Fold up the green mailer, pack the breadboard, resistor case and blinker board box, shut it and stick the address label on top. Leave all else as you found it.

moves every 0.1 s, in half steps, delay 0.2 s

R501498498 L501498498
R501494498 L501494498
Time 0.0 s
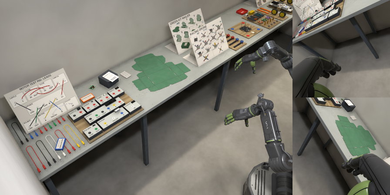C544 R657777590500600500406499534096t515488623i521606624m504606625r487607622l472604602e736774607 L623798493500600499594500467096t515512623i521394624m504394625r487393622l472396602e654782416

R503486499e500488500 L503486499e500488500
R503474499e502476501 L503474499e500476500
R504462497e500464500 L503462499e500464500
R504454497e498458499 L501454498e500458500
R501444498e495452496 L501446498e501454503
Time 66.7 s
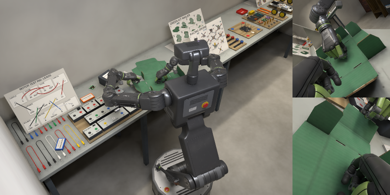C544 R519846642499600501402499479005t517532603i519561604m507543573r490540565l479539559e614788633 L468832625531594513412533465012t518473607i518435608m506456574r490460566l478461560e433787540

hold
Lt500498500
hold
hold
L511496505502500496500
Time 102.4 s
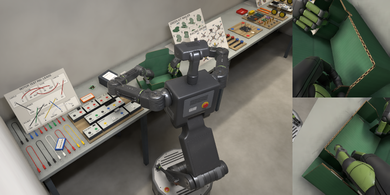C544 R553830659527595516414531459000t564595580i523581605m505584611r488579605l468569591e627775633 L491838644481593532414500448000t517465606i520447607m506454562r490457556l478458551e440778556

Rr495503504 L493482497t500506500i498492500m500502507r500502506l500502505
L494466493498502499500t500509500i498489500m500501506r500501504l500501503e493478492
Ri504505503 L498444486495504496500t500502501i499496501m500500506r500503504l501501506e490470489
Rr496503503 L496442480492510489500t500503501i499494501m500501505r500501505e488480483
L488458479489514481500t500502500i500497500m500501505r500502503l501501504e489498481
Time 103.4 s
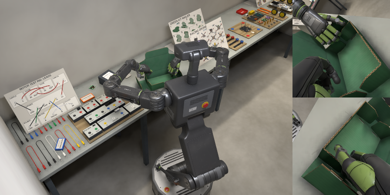C544 R553830659526595516414531459000t564595580i524580605m505584611r486578606l468569591e627774633 L487821635501597524408511461017t517475606i517431608m506457574r490460565l479461559e435774549

L441522474471502504500
L456520481477500507500
L481508493
Rr498505504
Rr498506504
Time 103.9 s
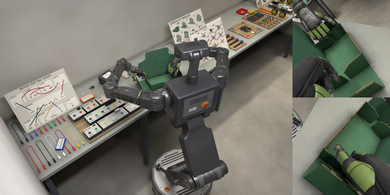C544 R553830659526595516414531459000t564595580i523580605m505584611r486577606l468569591e627774633 L475824627506600503407506465017t517475606i517431608m506457574r490460566l478461559e435775548

Ri503506502
hold
hold
Ri503505502r497507503 L502500505
hold
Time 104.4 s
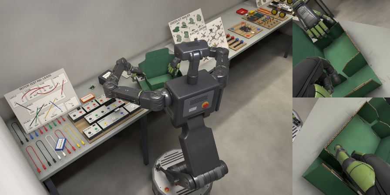C544 R553830659526595516414531459000t564595580i523581605m505584611r487577606l468569591e627774633 L474824627505600502406505465017t517475606i517431608m506456574r490460566l478461559e435775548

hold
Rr496506503
Ri503504502r496505503
Rr496504503
hold
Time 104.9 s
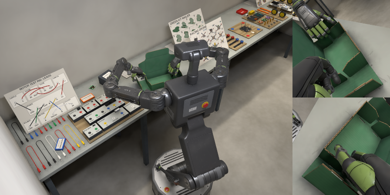C544 R553830659526595516414531459000t564595580i523581605m505584611r487580606l468569591e627774633 L474824627505600502406505465017t517475606i517431608m506456574r490460566l478461559e435775549

R513536500r496502504
L502502501
Ri503504503r496501504 L503518499499500497500t500497499i500503499m500500499e499502497
L504538497t500497500i500503500m499500500
L503544499501500498500t500495499i500505499m500500499
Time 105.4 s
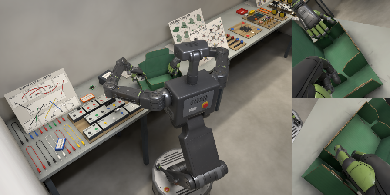C544 R553830659526595516414531459000t564595580i523581605m505584611r487579606l468569591e627775633 L474824627505600502406505465017t517475606i517431608m506456574r490460566l478461559e435775549

Rr496503503 L504538500t500498501i500502501m500500501
Rr496504503 L503526504t500497500i500504500
Ri504505503 L503514504i500503501m500500501
Rr497505503 L503506504t500499500i500501500
Rr497506503 Lt501496498i501506497m500500498r500500499l500500499
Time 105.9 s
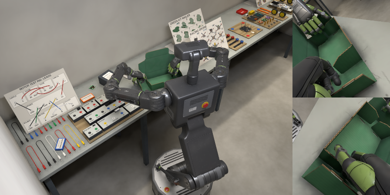C544 R553830659526595516414531459000t564595580i523580605m505584611r487576606l468569591e627775633 L475833626507600502407507465010t517471606i517435608m506457574r490460566l478461559e435779548

Lt500499500i500501500m500499500r500500501l501500500
Lt501498499i501504499m500500499r500499500
Rr497506503 Lt500500501i500501501m500500501r500500501l500500501
Lt501496498i501505498m500500499r500500499l500500499
Rr497506503 Lt500498501i500500501m500500501r500500501l500501500
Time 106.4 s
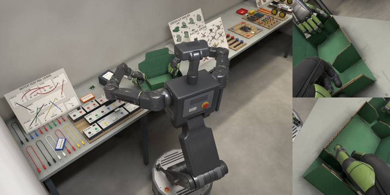C544 R553830659526595516414531459000t564595580i523580605m505584611r487577606l468569591e627774633 L475834627506600502407507465005t517468606i518439607m506456574r490460566l479461559e435779548

Lt500496499i500504499m500500499r500500499l500500499
Rr496506503 Lt501491496i501508496m500500497r500500497l500500498
Lt502484491i503514491l501500497
Ri503505502 Lt502484491i503513492m500500497r500500497l501499497
Lt502484491m500500497r500500497
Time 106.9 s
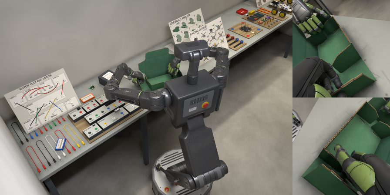C544 R553830659526595516414531459000t564595580i523580605m505584611r487579606l468569591e627775633 L475834627506600502407507465000t518464605i519444606m506456573r490460565l479461558e435779548

Rr497503503 Lr500500497l500500498
Lt502482489i502513493m500500497r500500497l500500498
Rr497502503 L503496504499498502500i503513493m500500497r500500497l500500498
L507490503498498504500i503513492m500500497l500499498
Rr497502503 L518478509497500512500t502481488m500500497r500499498l500499498
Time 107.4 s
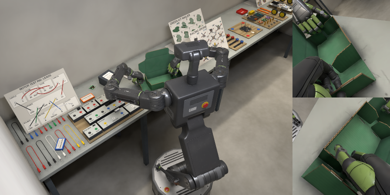C544 R553830659526595516414531459000t564595580i523580605m505584611r487580606l468569591e627775633 L475834627506600502406507465000t518463605i520448604m506454570r490460560l479460554e435779548

L531466515493500519500
Rr497502503 L542460518492500521500i503513490m500500497l500499498
L548462520492500521500r499499499
L553470523492500521500e532456550
L560478524491500520500i504515488m500501498r499499499
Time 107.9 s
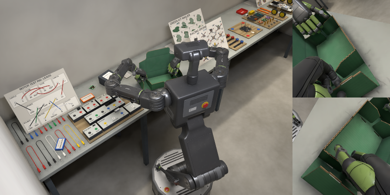C544 R553830659526595516414531459000t564595580i523580605m505584611r487578606l468569591e627775633 L480828628494600498407494465000t517462606i519448606m506454566r491459557l479459552e438773554

Rr497505504 L561484525491500520500
Rr497506504 L558490523494500517500
L537496515498502510500t503482488i504516487r500498499
Ri503503502 L513502506t502485491i503513490r500499499
Rr496507504 L479508492502500490500t501494497i501506496
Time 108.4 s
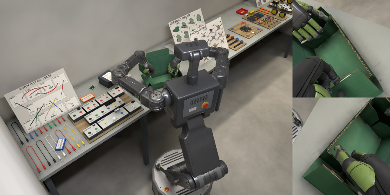C544 R553830659527595516414531459000t564595580i523581605m505584611r487576605l468569591e627775633 L493822633475596491410474465000t517462605i519447607m507455563r490458556l478459551e448764567

L452512484505500480500t500501500i500499500r500501500
L443518480507502477500t500503500i500497500
L449520482507502477500t500501500i500499500
Ri502503502 L465508490507500481500t500502500i500498500e473520463
L484492497505500485500t500505500i499494500m500500501r500501501l500500501e483506474
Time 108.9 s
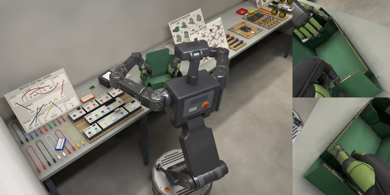C544 R554830659526595516414531458000t564595580i523581605m505584611r487578606l468569591e627775633 L487823631484599494408483465000t517464605i519446607m507455563r490458556l478459551e442768561

L497468501504500486500t500508501i498489500m500501505r500501502l501502503e490498484
L501452503503500488500m500500506r500501506l500501504e492488489
L501462503502500492500m500500506r500501505l501503504e496490494
Rr497504503 Lm500500505l500501505
L499496506m500501504r500500502
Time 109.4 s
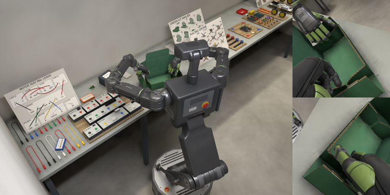C544 R553830659526595517415531458000t564595580i523580605m505584611r487579606l468569591e627775633 L483819630499600500406499465011t517471606i518436607m506455567r490459559l479460553e438769554

Rr498503503 Lm500501504r500500502
Rr497503503 Lr500500502l501500502
Lr500500502
Rr497503503 Lr500500502
Ri501503502r497502503 Li500500501r500500502
Lt500503503i499497505m500500503
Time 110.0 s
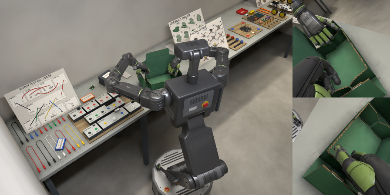C544 R553830659526595517414531458000t564595580i523580605m505584611r487579606l468569591e627774633 L483817630500600500406500465012t517472606i517434607m506456574r490460564l479461559e437769554

Lt501512513i499486515m499496520r500502511l500500502
Lt502526518i500471517m498475542r498493536l501500524
Rr498503503 Lt499531514i503467511m497451546r496463554l497480545
Ri502503501 Lt497528505i504479503m499443531r496440545l491447544
Li504492499m500464510r498446522l492436521
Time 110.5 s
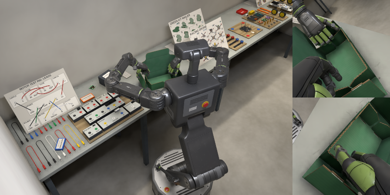C544 R553830659526595517415531458000t564595580i523580605m505584611r487578606l468569591e627774633 L483817630500600500406500465046t519490622i516412625m504446606r490460589l480464572e438769554

Lt498508498i502496499m500480500r501464502l496453499
Lm500492499r501483498l501482494
Ll500493496
Rr497504504 Lr501497499
Ri502503502 Ll499495497
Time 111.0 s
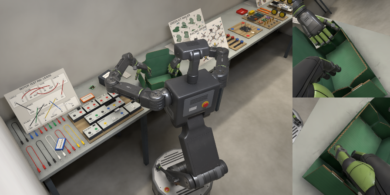C544 R553830659526595517415531458000t564595580i523580605m505584611r487577606l468569591e627774633 L483817630500600500406500465096t515512623i520395624m504395625r487395622l473401605e438769554

Rr497505504 Lt500497501i500503501m500503500r500503500l500499500
L496500500502500496500r500503500
L487500498504500491500t500495501i500504501m500505500r500504500l500502501
L482502496503500488500t500494501m500501500r500504500l500502501
L481502498503498488500t500488502i500505501m500502500r500506500l500504502
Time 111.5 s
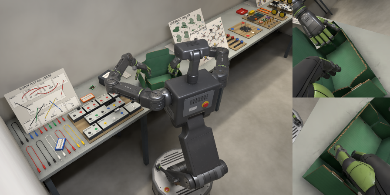C544 R553830659526595517415531458000t564595580i523581605m505584611r487577606l468569591e627774633 L482816629502600501406502465096t515510624i520397625m504396625r487396622l472398603e437769553

Rr497506504 L484502497503500488500t500496501i501503500l500502501
L486500498503500488500t500487502i500507502m500505501r500505500l500504502
L486500498503500488500t500500499i500502499m500504500l500499500
L483502499505500489500t500500499i500503499m500505500r500505500l500504502
L483502499506500487500t500503499i500500499m500504500r500505500l500502501
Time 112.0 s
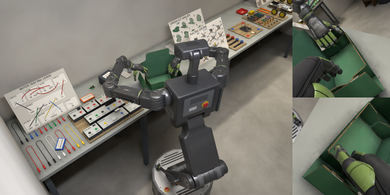C544 R553830659526595517415531458000t564595580i523581605m505584611r487577606l468569591e627774633 L478817628514599505407515465081t515498626i521403626m504400626r488403622l472402606e435773548

Ri502502502 L484502497504500486500t500498499i500503500m500505500l500504502
L484502497503500488500i500505500m500505500r500505500l500504502
L486500498503500488500t500497500i500509500m500509500r500505500l500504502
Rr497506504 L486502498503500488500t500495500i500504500m500505500r500505500l500504501
L485502499503500488500t500495500i500505500m500505500r500505500l500504501
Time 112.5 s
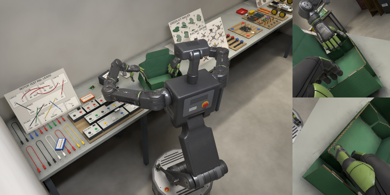C544 R553830659526595517414531458000t564595580i523580605m505584611r487578606l468569591e627774633 L474817626525596510410527466074t515497624i521409626m504408625r488410622l472407608e433777544

L486506498503500488500i500504500m500505500r500505500l500505500
Rr497507504 L487510498503500488500t500496500m500505500r500505500l500502500
Ri502503502 L491520500503500488500t500495500i500505500m500505500l500499499
L496528503503500488500t500495500i500505500m500505500r500504500l499497498e504518497
L497536501503500488500t500496500i500505500l499496498e504520497
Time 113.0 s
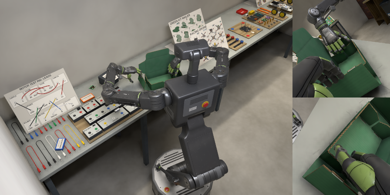C544 R553830659526595517414531458000t564595580i523580605m505584611r487578606l468569591e627774633 L470818625536592514414539467060t515491624i521416625m504417625r488418622l473417611e433781541

L497538501503500488500t500493500i500504500r500503500l499503498
Ri502504501 L497538501503500488500t501481498i500509499m500506499
L499534502505500489500t500497500i500502500m500502500l499501498
L499524502503500493500t500502500l499499499
L501508503
